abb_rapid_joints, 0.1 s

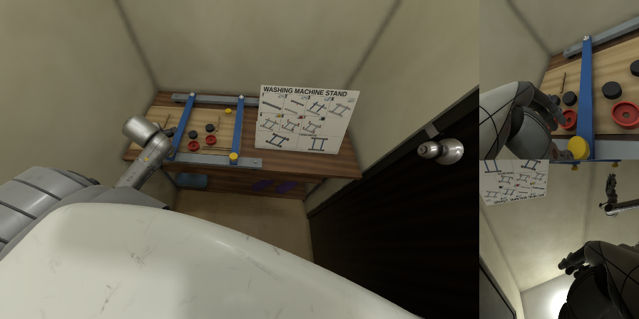R joints -58 13 -19 94 -10 101 -120, 79 -290 192, 44 -35 82, 51 85 9, 104, tips 9 -10 133, 25 112 135, 7 113 135, -11 113 131. L joints -15 34 1 132 2 -94 60, 398 494 138, 0 1 -100, -66 -75 -1, 38, tips 14 -24 134, 26 -78 135, 7 -78 136, -11 -44 71. Torso joints 854. Base. Camera 113 27 719, 49 20 -85, 38 -93 0
T_ROB_R: MoveAbsJ [-58.5,12.6,-18.5,93.7,-10.3,100.7,-120.2], vmax, fine, tool0;
T_ROB_R: g_MoveTo 103.7;
T_ROB_R: Set_thumb [8.7,-10.1,133.0];
T_ROB_R: Set_index [24.9,112.4,134.9];
T_ROB_R: Set_middle [6.5,112.8,135.3];
T_ROB_R: Set_ring [-11.4,113.2,131.3];
T_ROB_L: MoveAbsJ [-14.5,34.2,0.6,132.2,2.1,-94.5,60.1], vmax, fine, tool0;
T_ROB_L: g_MoveTo 37.9;
T_ROB_L: Set_thumb [14.1,-23.7,134.4];
T_ROB_L: Set_index [25.8,-77.8,135.0];
T_ROB_L: Set_middle [6.6,-77.8,135.5];
T_ROB_L: Set_ring [-10.8,-43.5,71.0];
Set_torso [854.5];
Set_base [0.0,0.0,0.0];

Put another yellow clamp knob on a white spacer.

T_ROB_R: MoveAbsJ [-58.5,12.6,-18.5,93.7,-10.2,100.6,-120.2], vmax, fine, tool0;
T_ROB_R: Set_thumb [8.8,-9.9,133.1];
T_ROB_R: Set_index [24.9,112.2,134.9];
T_ROB_R: Set_middle [6.5,112.7,135.4];
T_ROB_R: Set_ring [-11.4,113.0,131.4];
T_ROB_L: MoveAbsJ [-14.4,34.3,0.5,132.2,2.1,-94.5,60.0], vmax, fine, tool0;
T_ROB_L: Set_thumb [14.1,-23.8,134.4];
T_ROB_L: Set_index [25.7,-77.0,135.0];
T_ROB_L: Set_ring [-10.8,-43.5,71.1];
Set_base [1.4,0.3,-0.1];
